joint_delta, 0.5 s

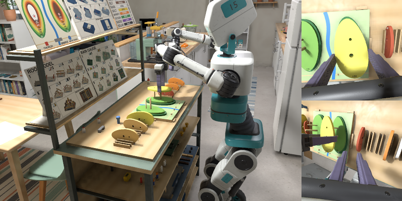R joints 118 67 -100 93 128 -89 34, 449 -276 1073, 3 50 -86, -6 -86 -50, 26. L joints 113 -10 -106 60 -60 86 -113, 471 -94 992, 0 1 -100, 3 -100 -1, 85. Torso joints 326. Base. Camera 8 1482 1574, 30 -88 -38, -95 -31 -4

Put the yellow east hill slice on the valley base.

L473503485520481468511490 B500500500
